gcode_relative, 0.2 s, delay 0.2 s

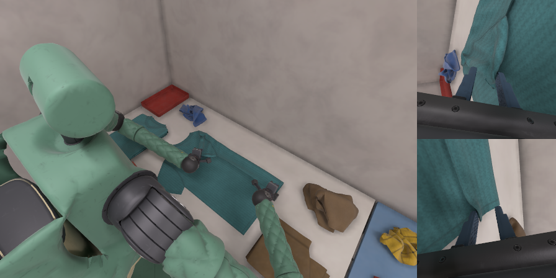R 718 -313 40, 82 0 -57, 57 0 82, 31. L 626 150 52, 76 36 -54, -49 -21 -84, 35. Base. Camera -3 -470 1124, 51 45 -73, 66 -75 0

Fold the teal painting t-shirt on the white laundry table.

T1 G91 G1 X-24.0 Y-0.2 Z14.1 A0.1 B4.8 C0.0 S30.5
T2 G91 G1 X-20.9 Y-4.0 Z17.1 A-3.2 B4.1 C-0.6 S35.0
